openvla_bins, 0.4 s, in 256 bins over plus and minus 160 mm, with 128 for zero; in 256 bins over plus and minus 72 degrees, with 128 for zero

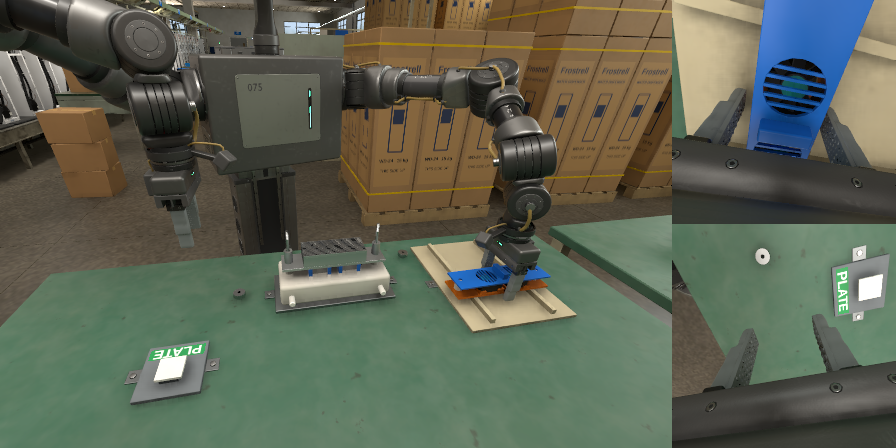R -261 12 556, -2 87 49, 20 48 -85, 56. L 360 131 697, -2 87 48, -20 -48 86, 74. Base. Camera 472, 2 -88 -48

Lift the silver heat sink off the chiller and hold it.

128 128 128 128 128 128 131 128 122 125 128 128 128 172 128 128 128
